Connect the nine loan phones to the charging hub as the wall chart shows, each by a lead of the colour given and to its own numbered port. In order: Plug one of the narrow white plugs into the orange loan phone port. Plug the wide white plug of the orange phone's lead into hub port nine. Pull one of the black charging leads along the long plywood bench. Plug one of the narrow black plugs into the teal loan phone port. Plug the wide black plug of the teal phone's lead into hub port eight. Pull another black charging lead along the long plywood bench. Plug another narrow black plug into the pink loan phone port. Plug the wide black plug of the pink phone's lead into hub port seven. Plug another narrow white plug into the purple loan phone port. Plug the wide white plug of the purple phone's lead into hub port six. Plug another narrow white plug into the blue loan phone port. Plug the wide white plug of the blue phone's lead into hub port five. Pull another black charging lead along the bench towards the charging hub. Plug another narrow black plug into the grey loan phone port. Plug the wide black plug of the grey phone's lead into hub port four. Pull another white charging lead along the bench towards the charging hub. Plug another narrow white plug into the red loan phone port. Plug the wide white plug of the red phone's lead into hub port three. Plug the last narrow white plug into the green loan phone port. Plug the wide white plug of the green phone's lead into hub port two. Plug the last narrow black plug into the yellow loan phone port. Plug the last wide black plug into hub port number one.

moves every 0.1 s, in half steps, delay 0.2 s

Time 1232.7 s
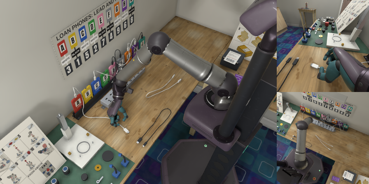C550 R482786432537585462429500430014t517526606i517568608m506543574r490540566l479539559e527671458

R530532476500510500500
R534540473500510500500
R526540479
R516534487
R509530494
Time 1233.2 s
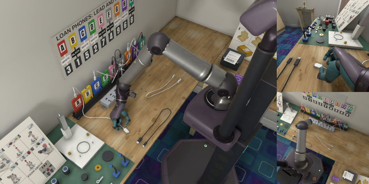C550 R485791429535585461426500433014t517526606i517568608m506543574r490540566l479539560e526671459

R504524499
R502518500
hold
R502504500
hold
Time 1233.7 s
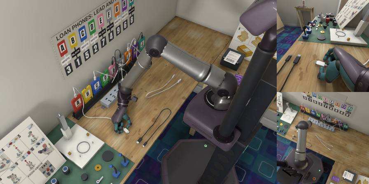C550 R486796428535585460425500433014t517526606i517568608m506543574r490540566l479539559e525675459

hold
Rt500505500i501495500
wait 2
Ri500495500
hold
Rt499498500i500495500
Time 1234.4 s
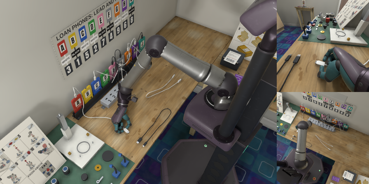C550 R486797428535585461426500433008t518530606i518563608m506543574r490540566l479539560e525676459

Rt499499500i499500500
Rt500502499i501498499m500500499r500500499l500501499
Rt500506498i501496498m500500497r500500497l501501498
Rt500507497i501494497l501501497
R502496500t500506498m500500497r500500497
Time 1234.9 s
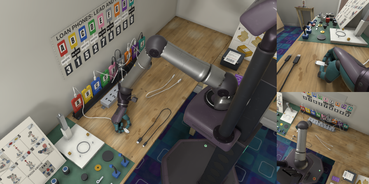C550 R486797428535585461426500433006t518530606i518560607m506543574r490540566l478539559e525676459

R502492500t500507498i501492497m500500497r500500497l500500498
R502484502m500500497r500500497l500500498
R502476502t500504498i501494497m500500497r500500497l500500498
R504466499t500502499i501496498m500500497r500500497l501501498
R504458499m500500497l500501498
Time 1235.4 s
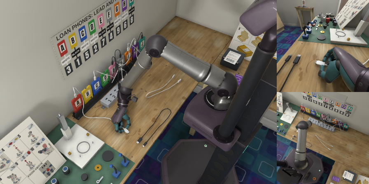C550 R486796428535585461425500433004t518532606i518559608m507544569r490540561l479540555e525675459

R502462500m500501498r500501498
R502474500
hold
hold
hold
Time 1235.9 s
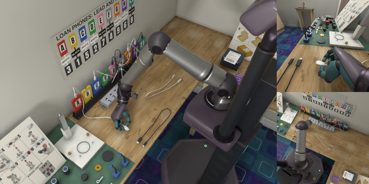C550 R486789428535585461425500433004t518532607i518559608m507544565r490541558l478541553e527670458

hold
hold
hold
R504498499
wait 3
R499474515509498515500e522468508
R496450531518496531500
R492436554530496549500
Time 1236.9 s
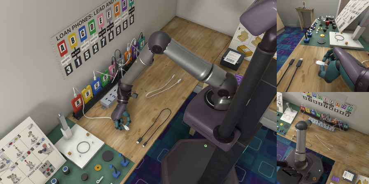C550 R487789428535585461426500433004t518532607i518559608m507545565r490541558l478541553e527669458

R492440573536494560500
R490450583543494565500
R487460592546496569500
R486466596549496566500
R485472601555496563500
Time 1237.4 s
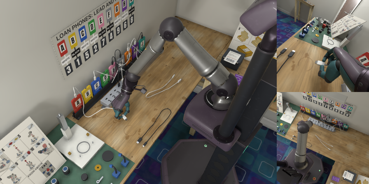C550 R483779441502598482430488430004t518532607i518559608m507545565r490541558l478541553e539656462

R485476603560496560500r500501500
R483482603564496555500
R483488603569494550500
R479492604572492547500
R477498602573490543500
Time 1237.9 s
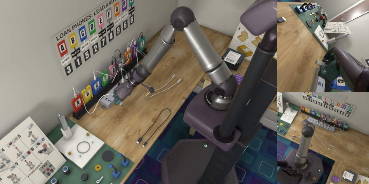C550 R478773462461590519437489423004t518532607i518559608m507545565r490542558l478541553e550649470

R475504603575488539500t500503498i500495497m500500499r500501499l500501499
R474516597569486530500t500504498i501494497
R471524585559488521500t500505497m500500498r499501498l500501499
R474532566541492511500t500506497i501493496l500500499
R478532545t500505497
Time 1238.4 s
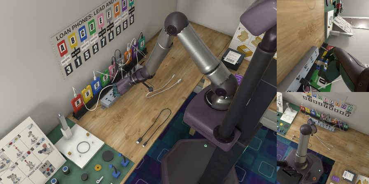C550 R471773484437558552444512418004t518533606i518559608m507545564r490543557l478542552e544653467

R486524525510498500500t500504498i501494497
Rt500502499i501496498
Rm500500501r500500501l501500501
hold
Rm500500502r500499501
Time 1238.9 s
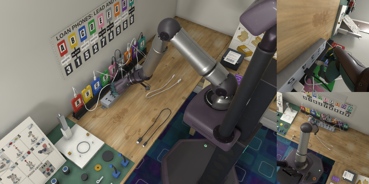C550 R467778492434549557446522419004t518533606i518559608m507545563r489543556l478542551e537660467

hold
R502502502
R504508501502500502500
R505510503
R502510502
R502506502
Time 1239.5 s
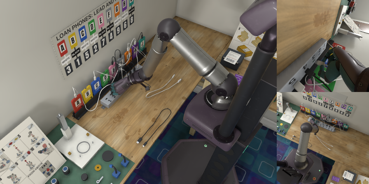C550 R467779492434548557446522419004t518533606i518559608m507545565r490542557l478542552e537661468

R502504500
R502502500496500503500
R502500500491500506500
R502498502486500511500
R505498503482500514500
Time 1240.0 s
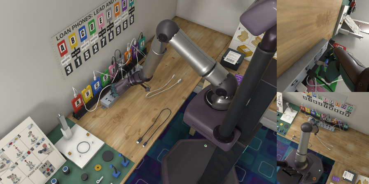C550 R467780492434548557446522419004t518533606i518559608m507545565r490542557l478542552e536663468

R505498503482500514500
R507500505482500514500
R507502505482500514500
R507504507484500511500
R505504505487500509500i501495497
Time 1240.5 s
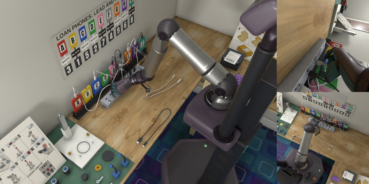C550 R468780492430549552444507417004t518533606i518559608m507545565r490542557l478542552e537665474

R505504505489500508500t501503498i501494497m500500499r500501499
Rt501504498l500500499
Rt501505498i501493496m500500498
Ri501492496
Rt502506497r500500499
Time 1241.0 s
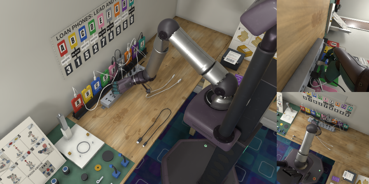C550 R468781493427548548444497417004t518533606i518560608m507545564r490543557l478542552e538668479

hold
hold
Rt502511494i503487492m500500501r500500501
Rt503518490i504481487
R502504502500502500500t503519489i504480486
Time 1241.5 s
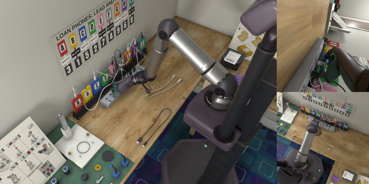C550 R468781493427548548444497417004t518533606i518560608m507545563r490543556l478542551e538669479

R502506502500506500500t503520489i503479486m500500499r500500499
R502508502500512500500
R502508502500516500500
R504510501
R504510501500504500500
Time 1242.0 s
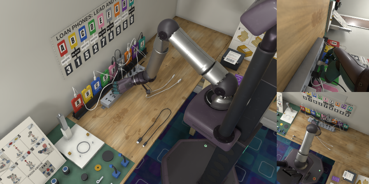C550 R468781493428548551441497419004t517533606i518559608m507545563r490543556l478542551e538669479

R504510501500494498500
R507510503500486498500
hold
hold
R504508501
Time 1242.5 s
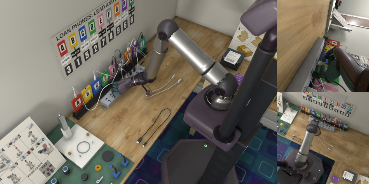C550 R468782493428548550442496419004t517533606i518560608m507545563r490543556l478542551e538669479

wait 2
R502502500t502511495i502488494
R501498496500500500500t501500500i500499500
R501496496t500498500i500502500
R500494498t500495502i499504500
R498488500t500493501i499507499m500499503r500499502l500499501
R494482503500502502500t500494501m500499506r500497503l501497503
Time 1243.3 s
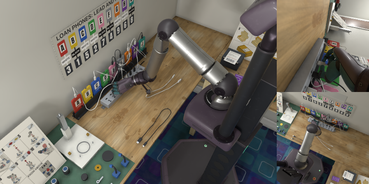C550 R468782493427549549443496418005t517532606i518560609m507545563r490543556l478542551e538669479

R493478505500518502500t500495500i500503500m500500507r500498506l501498505
R493478505500536500500t500497499m500500506r500499504l501499503
R496484503500550498500t500499499i500499500m500500505l500500502
R500488500500556498500t500501499m500500504r500500502l500501503
R502494498500560498500t500503500r500499503
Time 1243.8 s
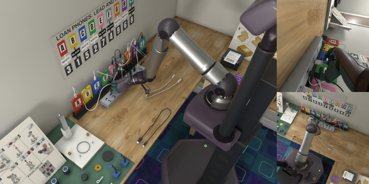C550 R467779494431548554437496423015t518525607i517567608m507544570r490540561l479539555e538667477

R504498499500556498500r500500502
R504500499500542498500t500502500r500500502l500500501
hold
Rr500500502l500499501
hold
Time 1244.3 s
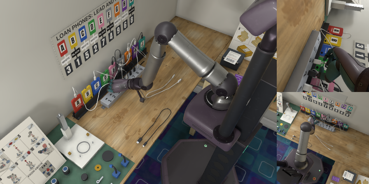C550 R468778495456549575413497451012t517527607i517566608m507544574r490540564l478540558e534664466

hold
hold
R502498498499500504500t500505500i501495500l501500500
R502496498497500507500
R502498498495500507500i501495500
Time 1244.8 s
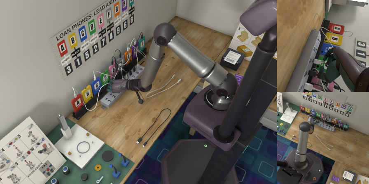C550 R468778495460549577411497455012t517528606i517566608m507544574r490540566l478539559e533664464

R502498502495500507500i500495500
R507500505497500507500t500501500i500495500
R512500508497500507500t500502500
R511504506t500503500
R509506504t500503500
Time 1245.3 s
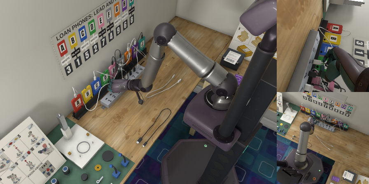C550 R468777495458549576411492455003t517533606i518558608m507544574r490540566l479539559e533665466

R507508503
R504510501t500502498i501495498r500500499
R502512500t501503497i501494497m500500497r500500497l500500498
R500514498500500500500t501502498
R502518500t501503499m500500497r500500497l500500497
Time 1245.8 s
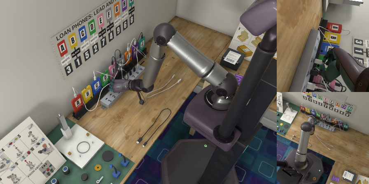C550 R469778495457549576411490456000t517536606i518557608m507544574r490540566l479539559e533667468

R506520501t501504499i501494498m500500497r500501498l500501498
Rt502505498r500501498l500501498
R508516500t502505498i501493497m500500497r500501498l500501498
R506504501t502506497i501492496r500501498
R506498501t502507497m500500498r500501498l500501498
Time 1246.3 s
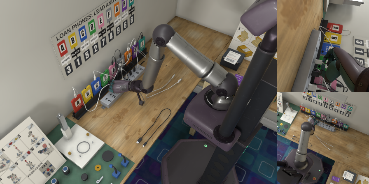C550 R468780495456549575411489456000t516536605i519556607m507544569r490541562l479540556e532668468

R506496501i502491496m500500498r500501497
Rt502508496m500500497l500501498
R504498499r499501497
Rt501506497i501493497m500501498l500500498
Rt501504498i500495498m500501498
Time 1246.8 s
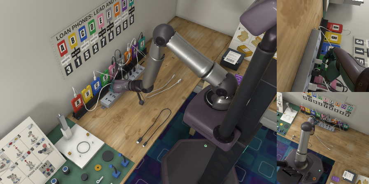C550 R469779496457549575411489456000t517537606i520554607m507544566r490542558l478541553e532668468

Rt501503499i500496499
Ri500497499m500500501l500500501
Rt501501499i500499499m500499502r500500501
R504498499t500498501i499504500m500499506r501498503l501500503
Rt501494501i499510500m499499509r500499505l501498506
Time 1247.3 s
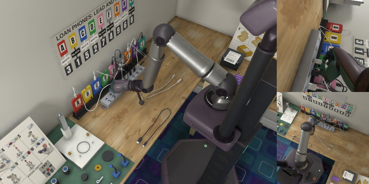C550 R469779496457549576411490456000t517537606i519553608m507545563r490543557l478541551e532667468

R502496500t500493500i498510500r500499508l501499504
R502494500i499509500m500500505r500499506
R502494500i500503500l500500502
R504494497i500501500
Ri500499500r500500501
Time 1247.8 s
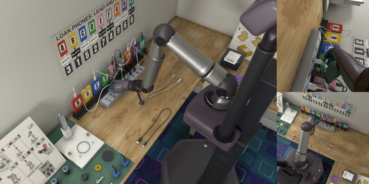C550 R469779495457549576411490456008t517530606i518564607m506543573r490541565l478540557e533667468

R502496500l500500501
hold
Rl501499501
hold
R506496497t500501500
R515488485t500503499i500497499r500500499l500500499
R528480468t500502500i500499500l500500501
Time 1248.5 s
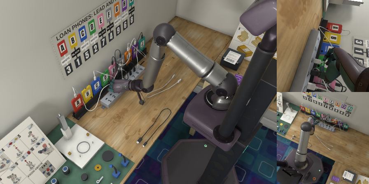C550 R469779495457549576411490456009t517530606i518564608m507543574r490540566l479539559e533667467

R548472454498498498500t500502499i500497499l500500499
R569470448493494495500t500500501i500500501l500500501
R593472452481480485500t500501499i500497499l500500499
R608478459469468475500t500499501i500500501r500500501l500500501
R616486470459458467500t500502499i500497499r500500499l500500499
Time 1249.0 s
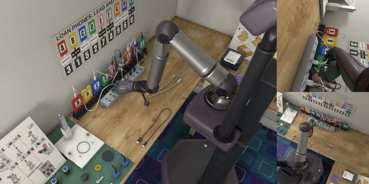C550 R477774488456552573412490454005t517532606i518562608m507543574r490540566l479539559e535662465

R616496480456454462500t500500501i500501501r500500501l500500501
R610504489458456459500
R601508497463458456500r500500501
R592512503467460455500e565476532
R589516507469460455500e529488511
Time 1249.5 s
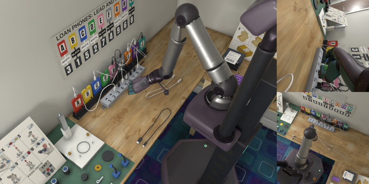C550 R498774481454578542426493433004t517533606i518562608m507543574r490540566l478539560e555648474

R589522509470458451500e496502499
R592530511471456446500
R590540511475456442500
R582552513477458441500
R568558513482464450500
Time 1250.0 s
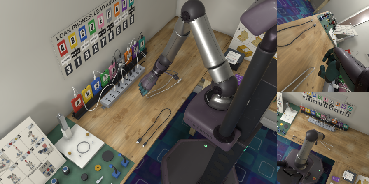C550 R516778480473596513448497415005t517533606i518562608m507543574r490540566l478539560e561645477

R547560511489476465500
R528552509494486481500
hold
R507516503
R502504502
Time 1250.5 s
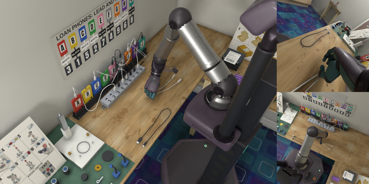C550 R528789482498600500465499406005t517533606i518562608m507543574r490540566l478539560e550656479

hold
hold
R492500510
R482500522
R473502532
R472504534
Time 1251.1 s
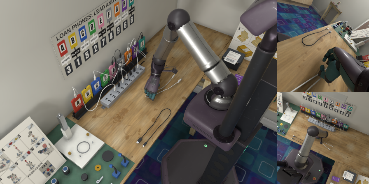C550 R527791483499600500465500406005t517533606i518562608m507543574r490540566l478539560e548658480

R470510536
R470514536
R470516536
R472512532
R484494523
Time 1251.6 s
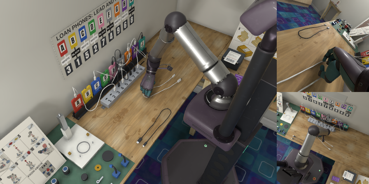C550 R521793490499600500465499406005t517533606i518562608m507543574r490540566l478539560e546662482

R499472515
R516444511
R529430513
R527442511e530458488
R520466506
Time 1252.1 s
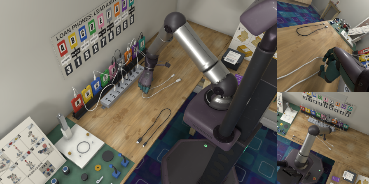C550 R519788494499600500465500406005t517533606i518562608m507543574r490540566l478539560e545663482

hold
hold
R502498500
hold
R506492501502504500500t500496501i499504500
R516480501506510497500
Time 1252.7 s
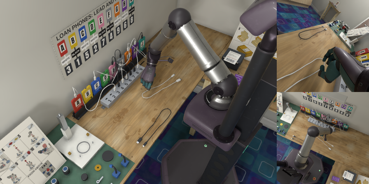C550 R522783495499600500465500406005t517533606i518562608m507543574r490540566l478539560e549657481

R527470503509528496500t500496500
R534468506511550494500
R536472507511568494500
R536478509509578494500
R537482511509582492500
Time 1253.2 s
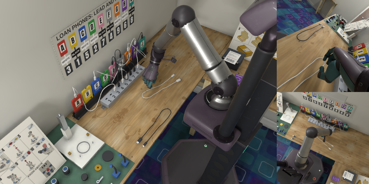C550 R526779496502600505449505414011t517528607i517566608m507543574r490540566l478539560e552652477

R537484511507582493500
R535484512506582491500
R535486512504582491500
R535486512504582491500
R535488514502582491500
